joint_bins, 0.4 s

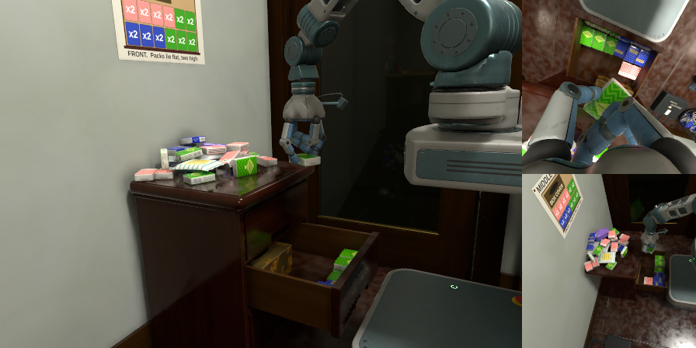R joints -85 110 34 102 -1 44 -89, 441 2 621, 1 0 -100, 41 91 1, 37, tips 0 -28 158, -23 0 97, 0 28 158, 15 0 129. Torso joints 354. Base. Camera 45 853 793, 52 -83 -23, -85 -52 -4

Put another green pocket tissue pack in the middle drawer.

136 148 165 132 127 86 64 53 128 128 128 128 128 128 128 128 128 128 128 128 128 128 128 128
